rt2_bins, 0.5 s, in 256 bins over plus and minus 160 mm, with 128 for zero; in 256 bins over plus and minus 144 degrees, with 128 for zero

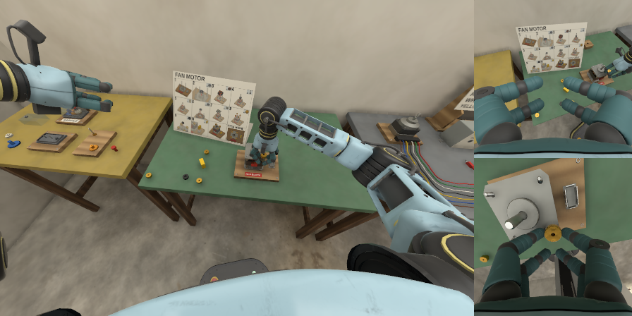R 486 -179 940, 0 0 -100, -48 -87 1, 22, tips 19 -19 131, 19 20 132, -19 12 130, -19 -11 130. L 523 225 1237, 67 -47 -57, -58 -82 0, 24, tips 19 20 109, 19 -20 109, -19 -20 109, -19 20 109. Base. Camera 128 -12 1442, 60 -11 -79, -17 -99 0

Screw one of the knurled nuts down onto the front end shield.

0 131 113 128 128 128 183 189 128 125 128 128 130 128 128 136 129 128 120 129 128 128 128 128 128 128 200 128 128 128 128 128 128 128 128 128 128 128 128 128 128 128
